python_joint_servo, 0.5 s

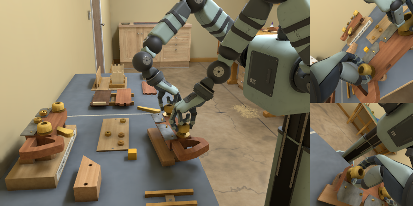R joints 135 2 14 95 -11 -74 -145, 408 -124 975, 1 -1 -100, -97 22 -1, 33, tips 12 16 104, 20 62 105, 6 62 105, -9 34 51. L joints 145 -1 50 132 46 11 31, 407 33 975, 0 -1 -100, -100 4 0, 32, tips 13 -17 105, 20 -62 105, 5 -63 105, -8 -34 52. Torso joints 726. Base. Camera 675 746 1357, -22 -90 -37, -97 24 0
right.servo_j([2.361, 0.037, 0.249, 1.666, -0.186, -1.296, -2.536])
right.gripper.move(0.033)
right.move_thumb(0.012, 0.016, 0.104)
right.move_index(0.020, 0.062, 0.105)
right.move_middle(0.006, 0.062, 0.105)
right.move_ring(-0.009, 0.034, 0.051)
left.servo_j([2.539, -0.023, 0.877, 2.309, 0.804, 0.193, 0.544])
left.gripper.move(0.032)
left.move_thumb(0.013, -0.017, 0.105)
left.move_index(0.020, -0.062, 0.105)
left.move_middle(0.005, -0.063, 0.105)
left.move_ring(-0.008, -0.034, 0.052)
torso.move(0.726)
base.move(0.000, 0.000, 0.000)

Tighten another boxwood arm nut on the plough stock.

right.servo_j([2.438, 0.438, 0.340, 1.927, -0.071, -0.817, -1.869])
right.gripper.move(0.018)
right.move_thumb(0.014, 0.032, 0.101)
right.move_index(0.019, 0.053, 0.103)
right.move_middle(0.005, 0.053, 0.102)
right.move_ring(-0.009, 0.035, 0.048)
left.servo_j([2.439, 0.387, 0.648, 2.252, 0.215, 0.076, -0.844])
left.gripper.move(0.018)
left.move_thumb(0.014, -0.035, 0.101)
left.move_index(0.019, -0.053, 0.103)
left.move_middle(0.005, -0.054, 0.103)
left.move_ring(-0.008, -0.034, 0.049)
